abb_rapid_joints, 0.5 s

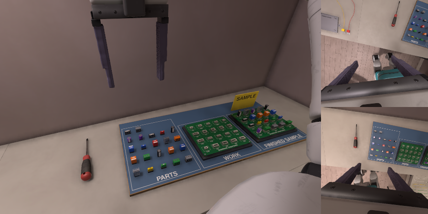R joints 150 39 -124 90 -47 100 -116, 414 -242 379, 0 0 -100, -39 -92 0, 102. L joints 150 30 -110 97 141 -98 61, 349 130 396, 0 0 -100, 0 -100 0, 128. Torso joints 356. Base. Head -42 34. Camera 135 -60 523, 61 -56 -57, -68 -74 0
T_ROB_R: MoveAbsJ [150.3,39.2,-124.0,90.4,-46.6,99.9,-116.1], vmax, fine, tool0;
T_ROB_R: g_MoveTo 102.4;
T_ROB_L: MoveAbsJ [149.9,30.3,-110.2,96.9,141.0,-98.3,60.9], vmax, fine, tool0;
T_ROB_L: g_MoveTo 128.0;
Set_torso [355.6];
Set_base [0.0,0.0,0.0];
Set_head [-42.5,34.4];

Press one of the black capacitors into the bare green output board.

T_ROB_R: MoveAbsJ [142.9,50.0,-126.7,94.5,-58.6,95.0,-93.6], vmax, fine, tool0;
T_ROB_R: g_MoveTo 41.8;
T_ROB_L: MoveAbsJ [149.8,30.3,-110.2,96.8,141.0,-98.3,60.9], vmax, fine, tool0;
Set_base [0.0,-0.1,0.0];
Set_head [-42.4,34.4];
